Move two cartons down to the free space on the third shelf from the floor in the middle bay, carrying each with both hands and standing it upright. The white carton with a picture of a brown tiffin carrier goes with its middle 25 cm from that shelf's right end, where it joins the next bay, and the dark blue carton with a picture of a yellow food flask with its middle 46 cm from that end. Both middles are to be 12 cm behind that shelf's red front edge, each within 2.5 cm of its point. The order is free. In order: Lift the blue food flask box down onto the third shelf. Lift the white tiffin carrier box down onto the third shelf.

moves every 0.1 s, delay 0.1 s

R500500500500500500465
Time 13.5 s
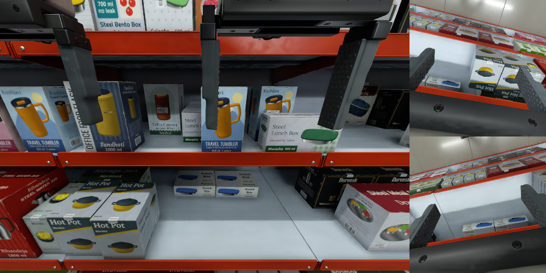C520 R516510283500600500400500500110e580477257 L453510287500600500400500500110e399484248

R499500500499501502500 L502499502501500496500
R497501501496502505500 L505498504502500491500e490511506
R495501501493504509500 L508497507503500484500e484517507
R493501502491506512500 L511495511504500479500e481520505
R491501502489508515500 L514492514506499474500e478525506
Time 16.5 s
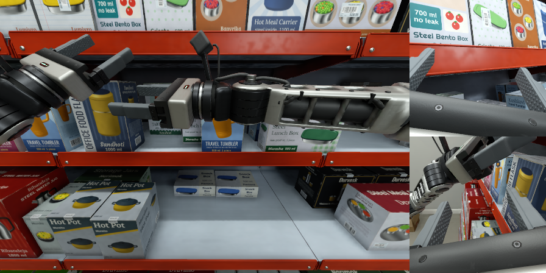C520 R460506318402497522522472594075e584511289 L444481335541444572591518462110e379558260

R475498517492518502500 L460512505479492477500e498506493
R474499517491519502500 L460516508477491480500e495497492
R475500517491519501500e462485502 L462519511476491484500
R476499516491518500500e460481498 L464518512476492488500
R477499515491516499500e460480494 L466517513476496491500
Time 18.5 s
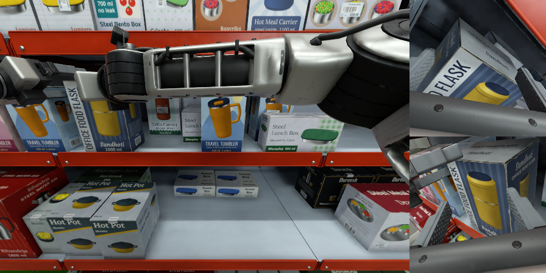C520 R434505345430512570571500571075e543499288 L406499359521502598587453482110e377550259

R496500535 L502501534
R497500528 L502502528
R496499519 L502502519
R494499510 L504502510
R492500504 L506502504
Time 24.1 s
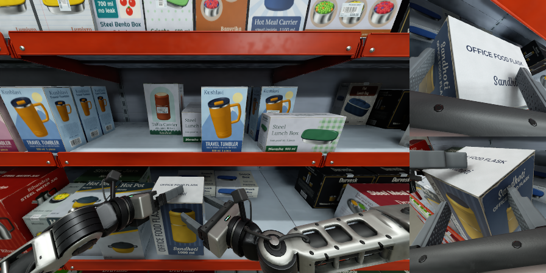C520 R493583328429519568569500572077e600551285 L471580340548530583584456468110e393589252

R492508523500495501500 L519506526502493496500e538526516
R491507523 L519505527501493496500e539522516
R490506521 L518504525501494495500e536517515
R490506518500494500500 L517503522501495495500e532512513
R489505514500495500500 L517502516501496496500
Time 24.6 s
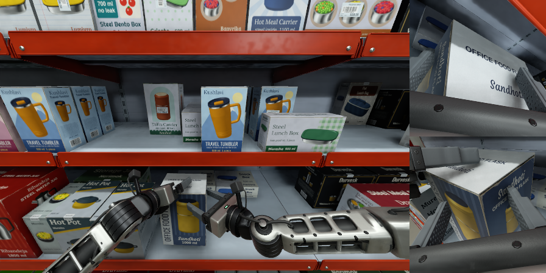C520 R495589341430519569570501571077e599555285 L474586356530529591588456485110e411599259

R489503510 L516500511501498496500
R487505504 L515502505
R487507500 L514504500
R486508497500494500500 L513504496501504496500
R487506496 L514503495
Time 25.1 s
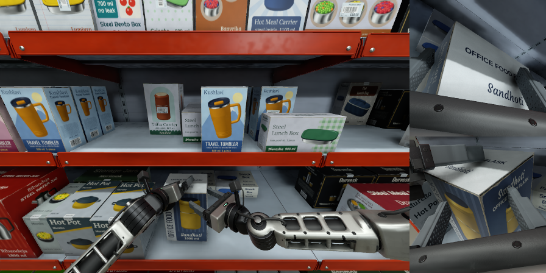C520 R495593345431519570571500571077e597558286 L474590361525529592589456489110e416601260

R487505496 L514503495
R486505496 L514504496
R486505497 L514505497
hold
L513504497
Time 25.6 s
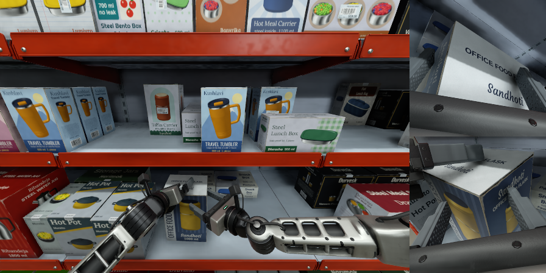C520 R495595346431518570571498570077e597560286 L474591361525527593590458489110e416602260

hold
R487504497 L512504497
R491503497 L507503497
R495501498 L501501498
R501500498 L496498498
R507499497 L491496497
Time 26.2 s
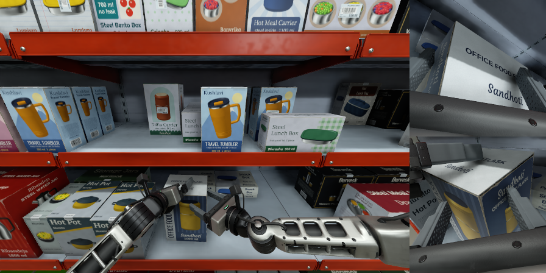C520 R495594345429518568569499572076e599560284 L474591360528527592589455487110e413601259

R511496490 L490493491
R511495482 L494492482
R509494472 L497492471502501499500e491504479
R509493465 L497491463504502499500e489506471
R509491461 L497489459505503499500e484503467
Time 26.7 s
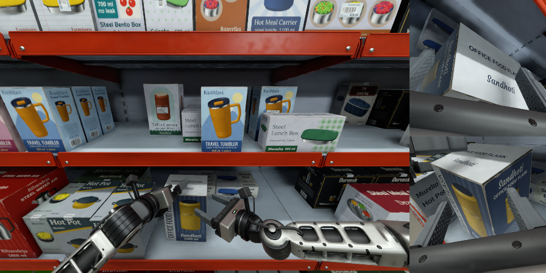C520 R500592335427519566567500574075e607557278 L471587350530526592587453484110e407601250

R508489463 L497487460506504498500e482498466
R507488470 L497488466507505498500e483496468
R506489477 L497489474507505498500
R504494487 L498493486
hold
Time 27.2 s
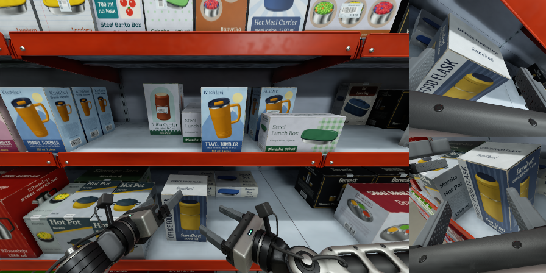C520 R505587319427519566567500574075e613555272 L469581332538514591584453472110e399600236

hold
hold
R499499500
R500496500e499493502 L500496500e500496499
R500488500e500486501 L500489500e500488499
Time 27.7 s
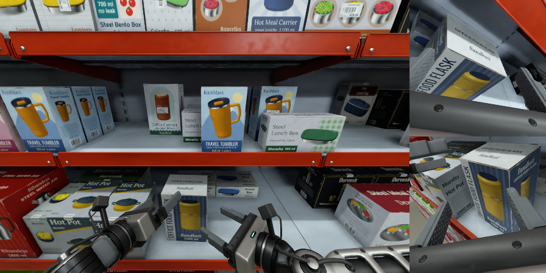C520 R505587319427519566567500574075e613554272 L469580332538514591584453472110e399600236

R500481500e500480500 L500481500e500481500
R500476500e500477500 L500475500e499477502
R500473500e501475500 L500473500e498476503
R500475500e500476500 L500475500e499477502
R500478500e500478500 L500478500e500479500
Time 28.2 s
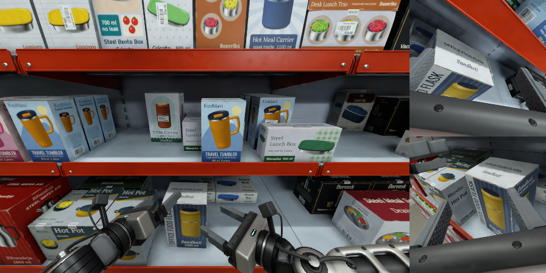C520 R505585319427519566567500574075e613553272 L469579332538514591584453472110e399599237

R500479500e500479500 L500478500e500479500
R500479500e500479500 L500479500e500479500
R500481500e500480500 L500481500e500479498
R500487501e499484500 L500487500e501481495
R500494500 L500494500e501490496
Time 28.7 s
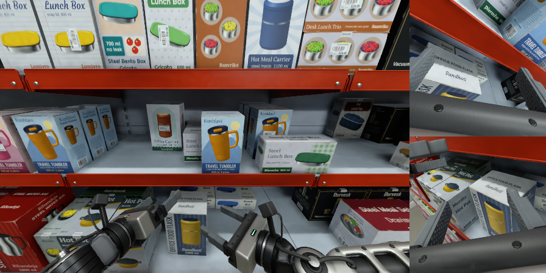C520 R505586319427519566567500574075e613554272 L469580332538514591584453472110e399599236

hold
L500500500
hold
hold
R499498501 L499496503502498499500
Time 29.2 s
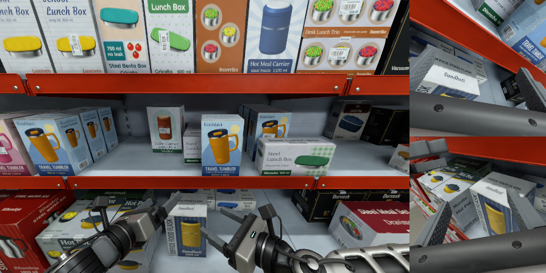C520 R505587319427519566567500574075e613554272 L469581332538514591584453472110e399600236

R499495502501500501500 L497491507503496498500
R498491504 L494485512504493497500
R497489505501500501500 L491480516505490495500
R496485506502501502500 L489474520505488494500
R495482507503501503500 L487469523504487494500
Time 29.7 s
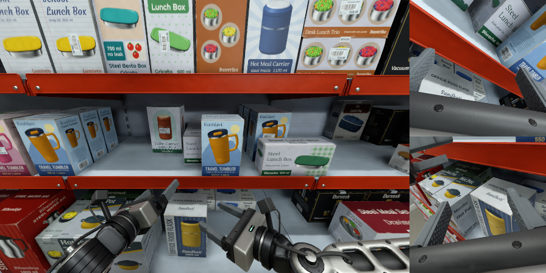C520 R503582321427516567567500574075e612553274 L465572339525505597584449481110e409605240

R495480508503501504500 L485468524503487494500e528506530
R495479509503501504500 L484468525501488494500e527502533
R495479508504501503500 L484468525500489494500
R495478508504501503500 L484469526499490495500
R495478508503501504500 L484471527499492496500
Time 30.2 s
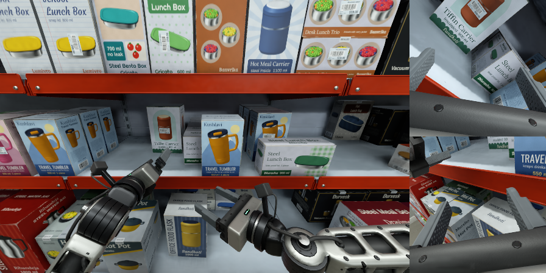C520 R501570325428507569569500573075e610551276 L457554353504502600580440498110e421604259

R495479509503501504500 L484472528499494496500
R494478509504502504500 L485473529500496497500
R494478509504502503500 L486475531500497498500
R495478508503501503500 L485476532500498499500
R495478508503501504500 L485477532e501478524
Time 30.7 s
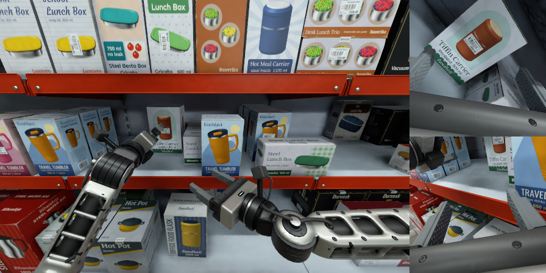C520 R498559330429498570570500571075e607548280 L449540369496503600577436504110e423593276

R495477508504501504500 L485477533
R495478509504501503500 L486478534
R495479508503501503500e493491507 L487479532
R495482506502501503500 L488482527500499500500
R497486505502501502500 L491487520
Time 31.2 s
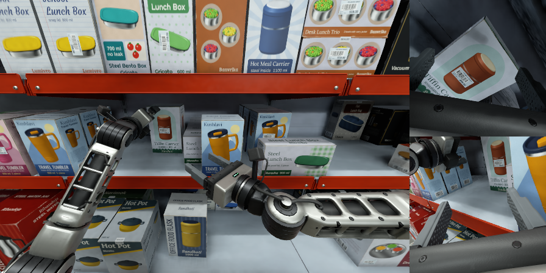C520 R495547334431490571572500570075e604545283 L442529386496503600577436505110e423580287

R498490504 L494491514
L497495507
hold
hold
R500500500 L501501511500502499500
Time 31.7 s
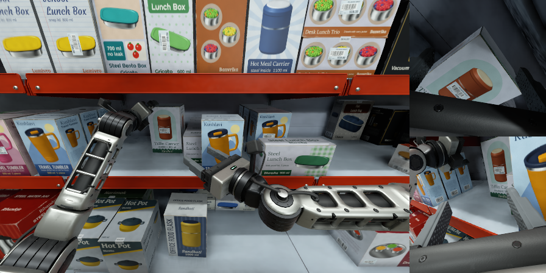C520 R494545335431488572572500569075e603544284 L440526390495503600577436505110e423577289

L503501524500504499500
L504501533500504500500
L504500537
L505500539e517475515
L504500540e520472514
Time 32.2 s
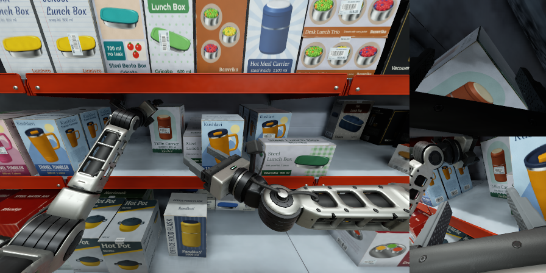C520 R494545335431488572572500569075e603544284 L442527408500503600577436502110e428567295

L504500540e520465515
L503500537e518460513
L503501527e516466509
L503503516e513478505
L502508507
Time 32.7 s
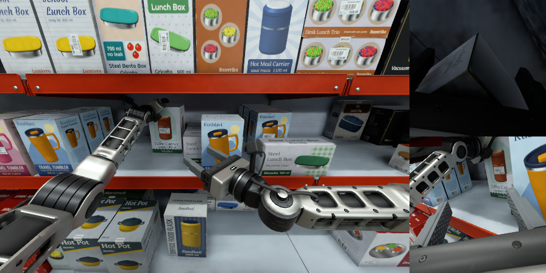C520 R494545335431488572572500569075e603544284 L443527424500503600577436502110e437550301

L501511502
L497509500
L493507499
L486507494
L480507488
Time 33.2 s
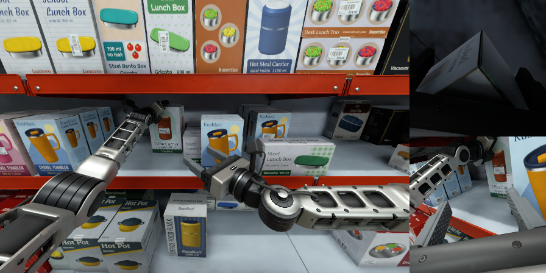C520 R494545335431488572572500569075e603544284 L441529423500501600576435501110e435552301

L476507484
L475507481
L475507481498499501500
L476507481
L475508481498499501500
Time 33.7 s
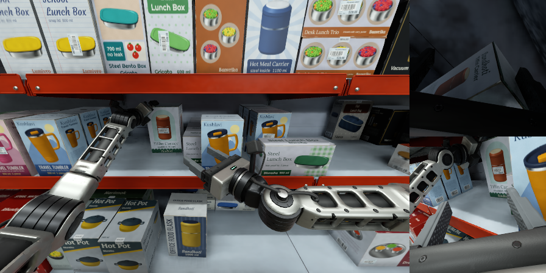C520 R494545335431488572572500569075e603544284 L430528414500501600576435501110e423562296

L474510481
L475512481497499502500e480516486
L476514482
L477514483496499502500
L476515484
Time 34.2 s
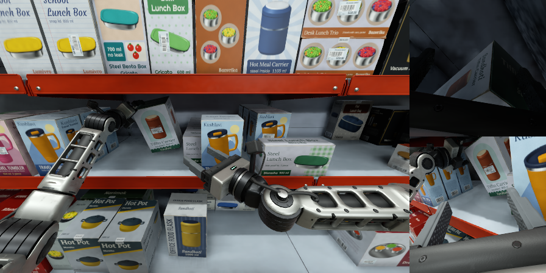C520 R494545335431488572572500569075e603544284 L418527403498499600575434501110e413569290

R497499503500500501500 L480514486
R494497504 L486513489496499503500
R490496505 L497511495
R487495506501500500500 L506510499
R484493508 L512510500
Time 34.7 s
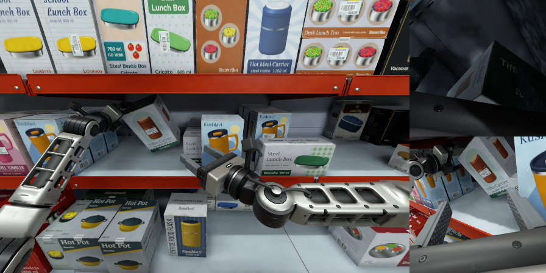C520 R491543337431487572572500569075e599544287 L413528397497500600575434502110e408572285

R481492509501501501500 L514510497
R479491509 L517511492
R479491509 L520511487e507513496
R480490509501500501500 L521511484497499502500
R480490509 L521510483
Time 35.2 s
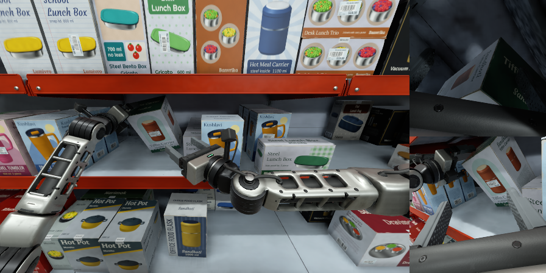C520 R480538341432485572573500569075e589541294 L423529390497500600576435502110e411577284

R479491509 L521508483
R480491509501501501500 L521506483497499501500
R483493507 L522502481
R487494505 L522500481
R490494504 L519500483500499501500
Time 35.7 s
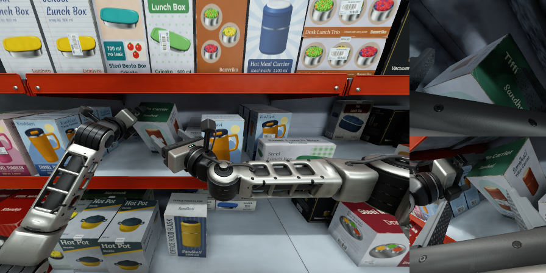C520 R470533345433483572573500568075e579539298 L434531380496503600576435505110e414582282

R493496503 L515500487
L509501493
R499500501 L504502498
hold
hold
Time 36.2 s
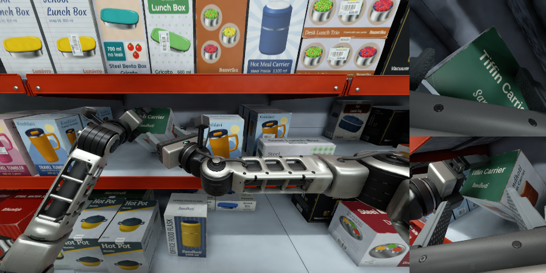C520 R468532346433483572573500568075e577539299 L438530376495502600576436505110e416584281

hold
hold
R501501501
hold
hold
L500501501
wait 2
R499501505501501501510 L500501503500503501500
R497502510 L500501505500507502500
R494504517501502501500 L499501507501511503500e485496495
R493504522501503501500e486502504 L500501509501515504500e480493493
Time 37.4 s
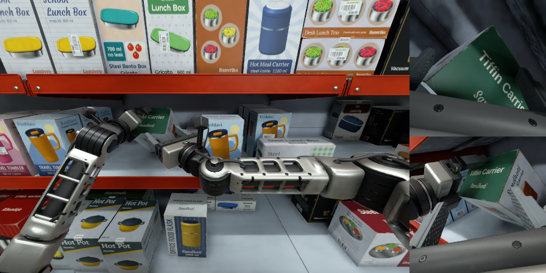C520 R468533349434481573574500567085e574541299 L438530377502501600577437499110e412583280

R492505525501504501500e483502504 L500501509501516504500
R492503525501504501500e482504504 L500501509502516505500
R493505525501504501500e483507503 L501500509502516505500
R494503524501503501500e485509502 L500498508502516504500
R495503519501502501500e486506502 L500498506501513503500
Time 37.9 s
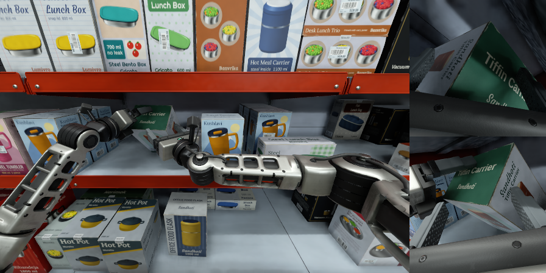C520 R463534362440479577579500562085e565543301 L439529381532498595577443473110e400574277

R496503513501502500500e490504501 L500499504501509503500
hold
R500500502
hold
R500501501
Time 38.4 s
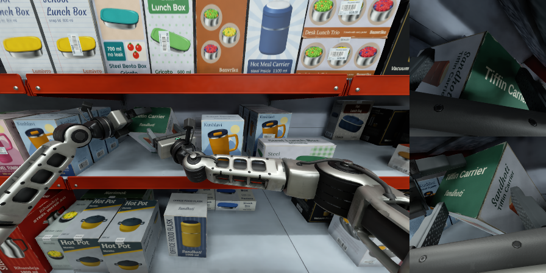C520 R462536367441478578580499560085e563545301 L439529383543498590575446463110e397572277

hold
R497500502 L503500502
R495499504 L506500503
R495499503 L508500502
R495500501 L508501501
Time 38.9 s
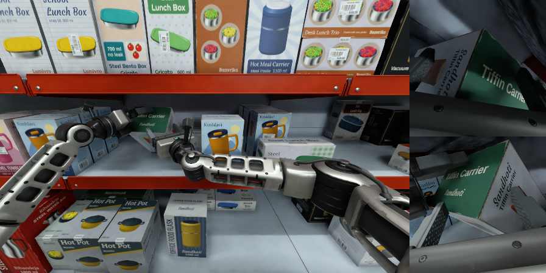C520 R460535368441478578580500560085e561545301 L441529383543498590575446463110e398572278

R494500501 L509501500
R493500501 L510501499
R490500500 L514501498
R488500498 L516501498
R486500496 L515501496
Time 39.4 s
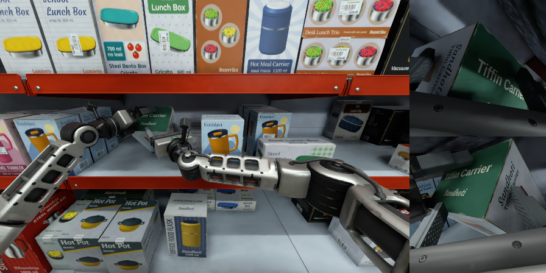C520 R460535369445477580582500557088e559544302 L442529383540498592577447465110e400573278

R485499493 L514501493499502499500
R484497488 L512499489499500499500
R483495483500493501500 L510498484499499498500
R482493481500492501500 L509497482498497498500
R483492482501492500500 L510496483498497499500
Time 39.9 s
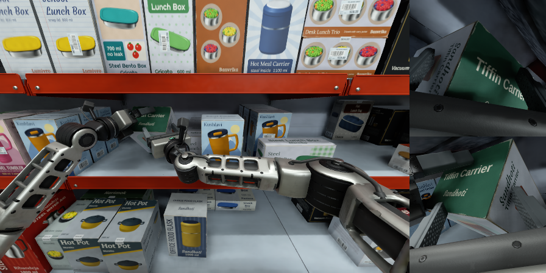C520 R459534365445478580582501557089e559544302 L441528378533498594579447471110e399575276

R484490485501492499500 L511496485498497499500
R484489487 L511496486498498499500
R484487489502493500500 L511496487498499499500
R485486491502493500500 L512497489498500499500
R486485493502493499500 L513497490498501499500
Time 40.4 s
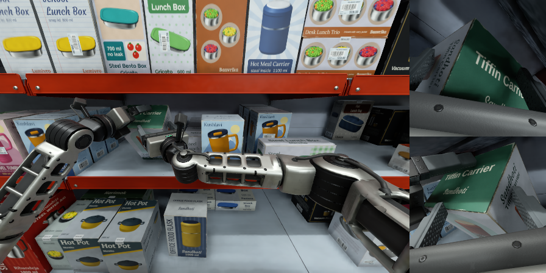C520 R458531361443478579581502559089e560541302 L440526373523500597582446481110e400576276

R487484494502493499500 L514497490498502499500
R486484495502493499507 L514495491
R486483496 L514493492
R485486494 L513492494
R486487494 L514491495
